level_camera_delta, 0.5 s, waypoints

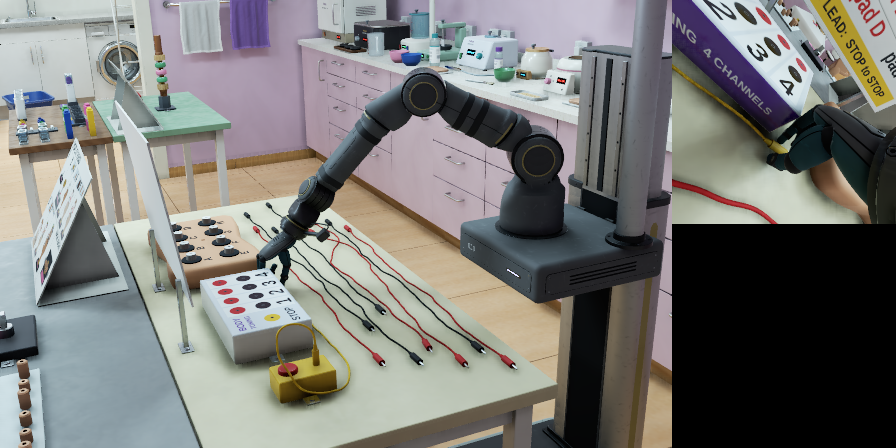R -162 684 1534, -2 100 4, -95 0 -30, 9, tips 12 24 105, 13 55 106, 6 36 62. Base. Camera 1456, -1 34 94, 100 4 0

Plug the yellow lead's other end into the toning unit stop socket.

R500502501500500499491t500510500i501489500m500500500 B500500500
